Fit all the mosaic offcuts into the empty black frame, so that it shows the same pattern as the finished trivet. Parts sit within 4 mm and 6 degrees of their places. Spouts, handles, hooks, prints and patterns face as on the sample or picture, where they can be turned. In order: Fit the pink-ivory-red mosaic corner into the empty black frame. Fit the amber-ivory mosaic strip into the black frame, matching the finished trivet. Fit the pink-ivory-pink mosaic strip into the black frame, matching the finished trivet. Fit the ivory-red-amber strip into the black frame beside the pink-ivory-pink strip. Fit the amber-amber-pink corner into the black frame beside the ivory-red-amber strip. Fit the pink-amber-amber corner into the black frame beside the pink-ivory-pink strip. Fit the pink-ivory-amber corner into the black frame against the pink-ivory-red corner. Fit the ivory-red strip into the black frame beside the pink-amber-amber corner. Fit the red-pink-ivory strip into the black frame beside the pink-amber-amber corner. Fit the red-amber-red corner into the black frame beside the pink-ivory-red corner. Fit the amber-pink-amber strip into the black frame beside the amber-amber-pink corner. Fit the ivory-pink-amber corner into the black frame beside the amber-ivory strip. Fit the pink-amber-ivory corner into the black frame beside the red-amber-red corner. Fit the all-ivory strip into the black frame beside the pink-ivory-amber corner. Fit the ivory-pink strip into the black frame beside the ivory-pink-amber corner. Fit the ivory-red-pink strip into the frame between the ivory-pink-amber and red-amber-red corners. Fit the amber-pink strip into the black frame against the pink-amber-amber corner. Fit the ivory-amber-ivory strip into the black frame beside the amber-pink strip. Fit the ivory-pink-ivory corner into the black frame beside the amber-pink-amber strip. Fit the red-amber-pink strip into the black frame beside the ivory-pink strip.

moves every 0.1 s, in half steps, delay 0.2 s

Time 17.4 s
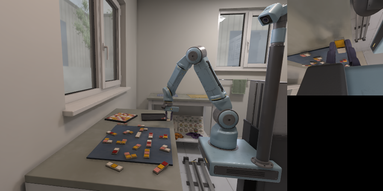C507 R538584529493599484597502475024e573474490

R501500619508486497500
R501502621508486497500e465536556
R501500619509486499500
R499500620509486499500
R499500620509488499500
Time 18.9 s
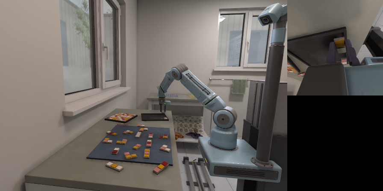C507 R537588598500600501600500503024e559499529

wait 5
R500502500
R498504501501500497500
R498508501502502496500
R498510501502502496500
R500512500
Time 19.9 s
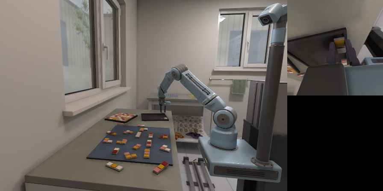C507 R537589598500600501600500503024e558499529

R500514500
R500512500
R501508502
R502504503
hold
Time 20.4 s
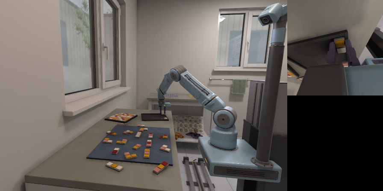C507 R537592598502600502600498502024e556501529

R501502502
hold
hold
hold
R500500500500500500510
R500500500500500500504
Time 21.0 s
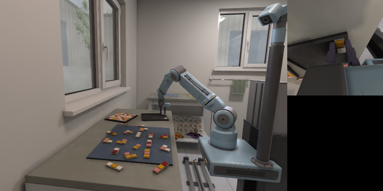C507 R537593599502600502600498502023e556502530

hold
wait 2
R500498500
R500496500
R500492500
R499484498500500500504
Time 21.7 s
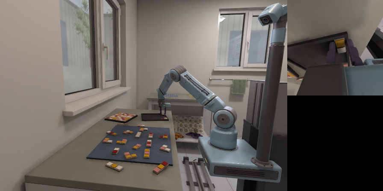C507 R537593599502600502600498502028e556502530

R495470496500502500500
R482462488500508500500
R468462473499516498500
R447472456498524497500
R428484442498534497500
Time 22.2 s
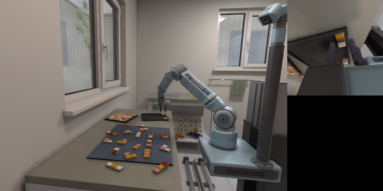C507 R536587598502600502600498499032e557499527

R416494433497540495500
R411498427495544496500
R410502425495544496500
R409502426496544498500
R408500424496544498500
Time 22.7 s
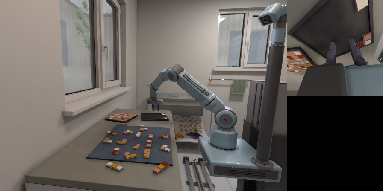C507 R516583581505600498594494467032e547501515

R408500424494544499500
R405500424494546499500e458538458
R407502427494546499500e461540459
R406500425494544502500
R406500425494544502500
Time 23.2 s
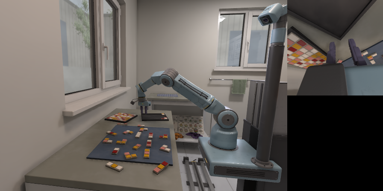C507 R491583560505599491573490432032e535509502

R410500428496544501500
R411502429497542502500
R423504440495536503500
R439508454497530502500
R459518470498520501500
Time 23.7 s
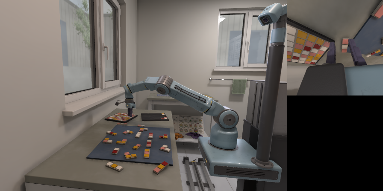C507 R466583539500599485539486409032e527520494

R476528482499510503500
R491528494499504503500
R497520499
R500510500
R501504502
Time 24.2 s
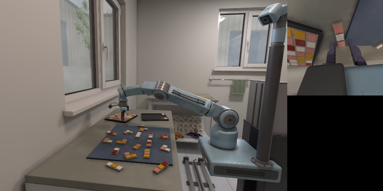C507 R457588531496598483524484404032e523527491

hold
hold
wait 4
R499504498
R499508498
R498512497
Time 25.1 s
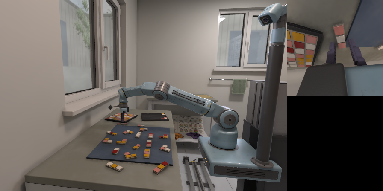C507 R457589531496598483524484404032e523528491

R498514497
R498516497
R499514498
R499508498
R499504498
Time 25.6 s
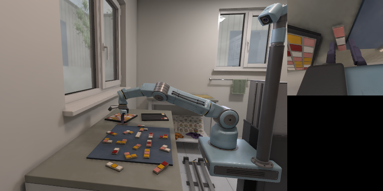C507 R456592530496598483524484404032e522529491

hold
hold
R502500499500500500487
hold
R500500500
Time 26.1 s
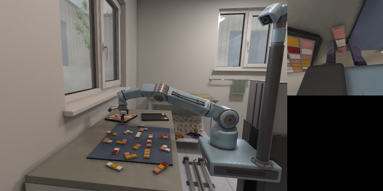C507 R456594530496598483524484404032e522530490

hold
hold
R500500500500500500494
hold
hold
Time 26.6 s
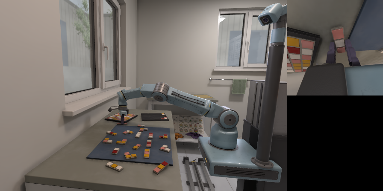C507 R456594530496598483524484404023e522530490

R500496500
R501490502
R502476503500496500500
R507464507500492500500
R520458516503482501500
R534460526504468499500
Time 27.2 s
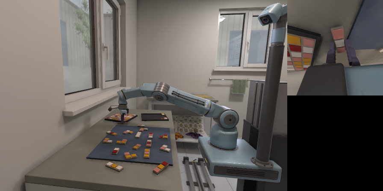C507 R456591530496598483525484404023e523529491

R550470544506452498500
R562484555507440500500
R571496561507432500500
R572498563510428501500e524462515
R574500566509428503500
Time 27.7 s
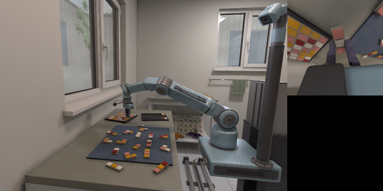C507 R467583540501599487557489418023e528519494

R572500563508430505500
R568500561508432505500
R560500556508436505500
R551502545506446506500
R539508534503460505500
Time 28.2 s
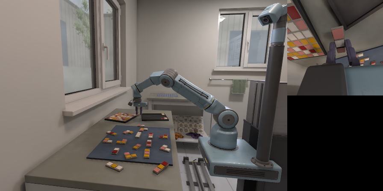C507 R486583557502600497595497470023e536507501

R523520521501476502500
R511526510500488500500
R504526502
R501516502
hold
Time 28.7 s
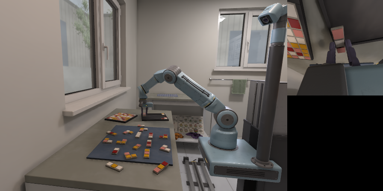C507 R495587566500600500600500503023e541503507

hold
hold
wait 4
R500500500501500502500
R500502500499500503500
R500502500499498506500
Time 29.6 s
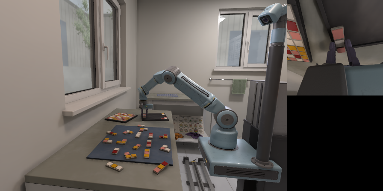C507 R495589566499600500600501503023e541504507

R500502500499498506500
R500504500499500506500
R500508500
R500512500498498501500
R499514498
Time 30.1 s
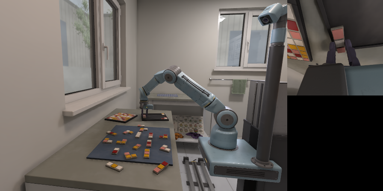C507 R495590566495600499600505504023e542503508

R496512498500500500500
R495508496
hold
hold
hold
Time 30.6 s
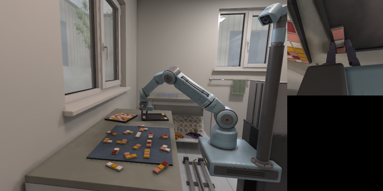C507 R494592566495600499600505504023e541504508

R500500500500500500510
R500500500500500500505
hold
hold
hold
hold
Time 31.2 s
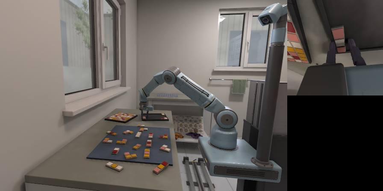C507 R494592566495600499600505504028e541504508

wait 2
R499496498
R497492499
R499482498500500500504
R497472495500498500500
R491462482500494500500
R480464465500490500500
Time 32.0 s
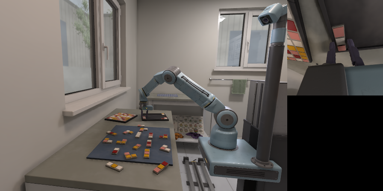C507 R494591565495600499600505504029e541504508

R468474444500484500500
R455486424500478500500
R448496410501474497500
R444500403501472497500
R444500403502472499500
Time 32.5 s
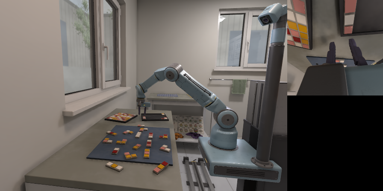C507 R487583553495600498599505516032e542499501

R440500401500470500500e482510447
R440500401502470499500
R443502401502470499500
R443500401500472500500
R441500402500472500500
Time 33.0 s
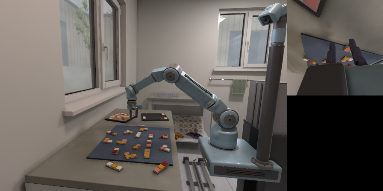C507 R472583526497600499590503543032e538502487

R442500400502470499500
R443500401502470499500
R443500406500472500500
R444502407500472500500
R453502421500476500500
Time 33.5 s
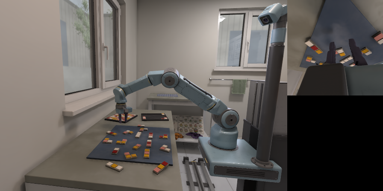C507 R457583499498600499575502566032e532508476

R462504434500482500500
R473510455500488500500
R485520477500494500500
R495524492500498500500
R499518498
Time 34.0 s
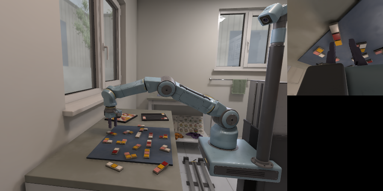C507 R446584479499600499561501579032e526520470

R500510500
hold
hold
hold
hold
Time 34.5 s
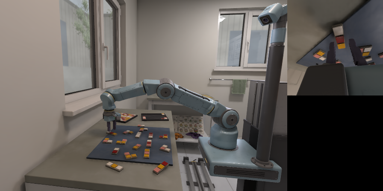C507 R445588478499600499560501580032e525522469

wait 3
R502504499500498500500
R502508496
R502512496500496500500
R501516497
R502516499
R502514499
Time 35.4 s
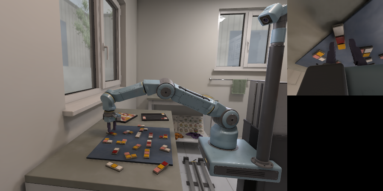C507 R445589477499600499559501581032e525522469

R500508500
R498504501500500500487
hold
R500500500
hold
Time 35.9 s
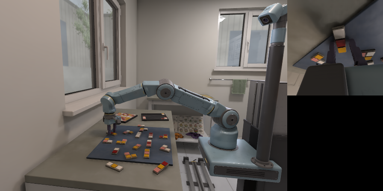C507 R445592477499600499558501581032e525523469

hold
R500500500500500500494
hold
R500496500
R500490500
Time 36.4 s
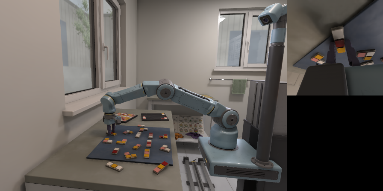C507 R445592477499600499558501581023e525523469

R502476503
R507466510500502500500
R518462527500508500500
R530466545500514500500
R544478567500520500500
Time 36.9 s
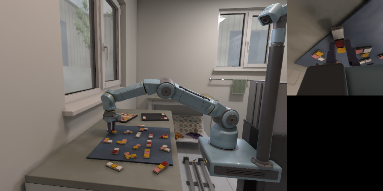C507 R446588478499600499559501581023e526521469

R556490583500526500500
R562498595500528500500
R566500600499530498500e526460529
R566500600499530498500e524466530
R565500599502530499500
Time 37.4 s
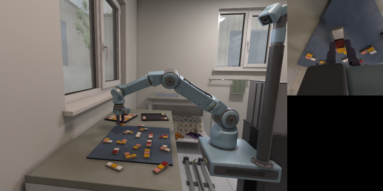C507 R458583497498600499574502568023e533507476

R566498600502530499500
R566500600500530500500
R566500600500530500500
R566500600500530500500
R565500599500530500500
